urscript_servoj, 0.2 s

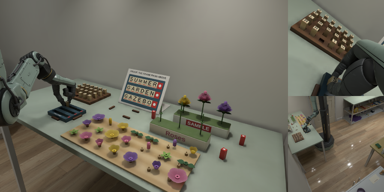R joints -89 -9 113 -30 -79 49, 179 410 42, 4 1 -100, 78 63 3, 2, tips 20 41 148, 21 71 150, 8 54 76, -14 51 67. Torso joints 693. Camera 351 -544 445, 22 90 -38, 97 -23 3
servoj([-1.5463, -0.1506, 1.9733, -0.5198, -1.3788, 0.8489])
rq_move(250)
set_thumb([0.020, 0.041, 0.148])
set_index([0.021, 0.071, 0.150])
set_middle([0.008, 0.054, 0.076])
set_ring([-0.014, 0.051, 0.067])
set_torso([0.693])

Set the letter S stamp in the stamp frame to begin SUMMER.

servoj([-1.5462, -0.1504, 1.9717, -0.5197, -1.3780, 0.8493])
rq_move(255)
set_thumb([0.020, 0.042, 0.148])
set_index([0.021, 0.070, 0.150])
set_middle([0.008, 0.053, 0.076])
set_ring([-0.014, 0.050, 0.068])
